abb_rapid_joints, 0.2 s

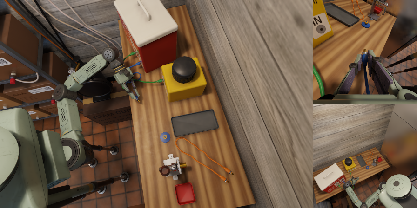R joints -93 83 69 99 41 97 51, 592 172 954, 5 -79 -61, -95 -23 22, 15. Torso joints 582. Base. Camera 612 -224 1767, 7 34 -94, 89 -44 -9
MoveAbsJ [-92.6,83.3,68.7,99.4,41.4,96.7,51.5], vmax, fine, tool0;
g_MoveTo 15.4;
Set_torso [581.8];
Set_base [0.0,0.0,0.0];

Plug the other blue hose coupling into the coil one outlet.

MoveAbsJ [-98.3,83.5,67.0,99.6,44.5,91.3,48.0], vmax, fine, tool0;
g_MoveTo 0.0;
Set_torso [583.9];
Set_base [0.0,-0.1,0.0];
